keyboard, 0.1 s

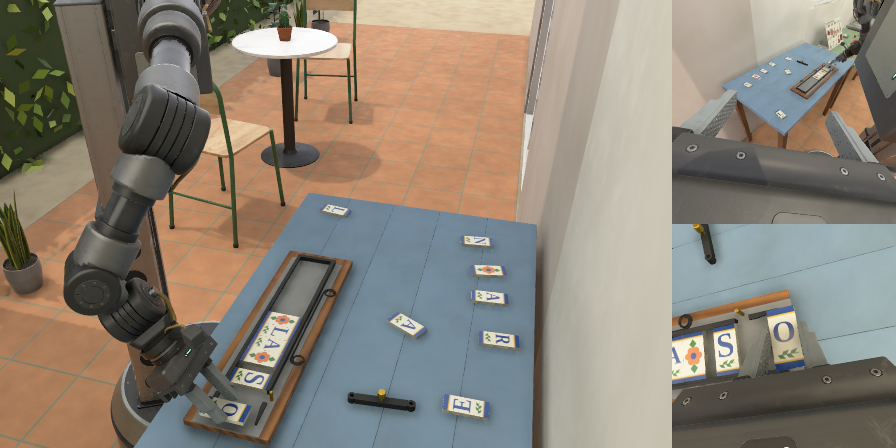R -176 742 663, 61 77 -18, -28 0 -96, 34. L -156 302 1710, 37 33 -87, -93 17 -33, 110. Camera 798, 0 53 85, 100 0 0

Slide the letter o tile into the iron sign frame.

R> f3 x14
